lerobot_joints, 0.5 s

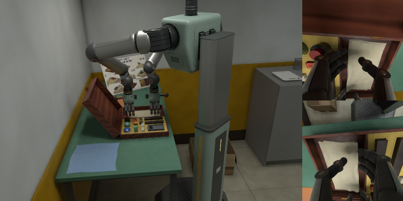R joints 74 -3 -121 100 -67 -23 56, 319 30 62, 6 -5 -100, -74 66 -8, 28, tips 0 -23 145, 23 21 146, 0 22 147, -23 22 147. L joints 80 33 -123 104 -50 -19 -64, 429 156 61, 5 -6 -100, 75 -66 7, 28, tips 0 24 145, 23 -22 146, 0 -22 147, -23 -22 146. Torso joints 891. Base. Camera -767 1119 858, 65 -63 -42, -71 -70 -4
{"right_j1.pos": 74.4, "right_j2.pos": -3.2, "right_j3.pos": -120.7, "right_j4.pos": 100.4, "right_j5.pos": -67.0, "right_j6.pos": -23.2, "right_j7.pos": 56.1, "right_grip.pos": 22, "right_thumb_x.pos": 0.0, "right_thumb_y.pos": -23.4, "right_thumb_z.pos": 145.0, "right_index_x.pos": 23.0, "right_index_y.pos": 21.4, "right_index_z.pos": 146.2, "right_middle_x.pos": 0.0, "right_middle_y.pos": 22.3, "right_middle_z.pos": 146.7, "right_ring_x.pos": -23.0, "right_ring_y.pos": 21.6, "right_ring_z.pos": 146.7, "left_j1.pos": 79.7, "left_j2.pos": 32.8, "left_j3.pos": -122.5, "left_j4.pos": 104.5, "left_j5.pos": -50.4, "left_j6.pos": -18.8, "left_j7.pos": -64.2, "left_grip.pos": 22, "left_thumb_x.pos": 0.0, "left_thumb_y.pos": 23.7, "left_thumb_z.pos": 144.9, "left_index_x.pos": 23.0, "left_index_y.pos": -21.6, "left_index_z.pos": 146.4, "left_middle_x.pos": 0.0, "left_middle_y.pos": -22.3, "left_middle_z.pos": 147.1, "left_ring_x.pos": -23.0, "left_ring_y.pos": -22.2, "left_ring_z.pos": 146.3, "t1.pos": 890.5, "forward.pos": 0.0, "left.pos": 0.0, "turn_left.pos": 0.0}

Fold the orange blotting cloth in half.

{"right_j1.pos": 78.8, "right_j2.pos": 1.7, "right_j3.pos": -116.0, "right_j4.pos": 108.2, "right_j5.pos": -68.7, "right_j6.pos": -19.4, "right_j7.pos": 57.3, "right_grip.pos": 23, "right_thumb_x.pos": 0.0, "right_thumb_y.pos": -23.9, "right_thumb_z.pos": 145.4, "right_index_x.pos": 23.0, "right_index_y.pos": 21.3, "right_index_z.pos": 146.3, "right_middle_x.pos": 0.0, "right_middle_y.pos": 22.7, "right_middle_z.pos": 146.2, "right_ring_x.pos": -23.0, "right_ring_y.pos": 21.9, "right_ring_z.pos": 146.8, "left_j1.pos": 85.4, "left_j2.pos": 30.8, "left_j3.pos": -121.0, "left_j4.pos": 107.6, "left_j5.pos": -58.6, "left_j6.pos": -13.1, "left_j7.pos": -57.5, "left_grip.pos": 23, "left_thumb_x.pos": 0.0, "left_thumb_y.pos": 24.9, "left_thumb_z.pos": 144.6, "left_index_x.pos": 23.0, "left_index_y.pos": -22.0, "left_index_z.pos": 146.4, "left_middle_x.pos": 0.0, "left_middle_y.pos": -22.2, "left_middle_z.pos": 147.2, "left_ring_x.pos": -23.0, "left_ring_y.pos": -22.1, "left_ring_z.pos": 146.2, "t1.pos": 891.1, "forward.pos": -0.1, "left.pos": 0.1, "turn_left.pos": 0.0}
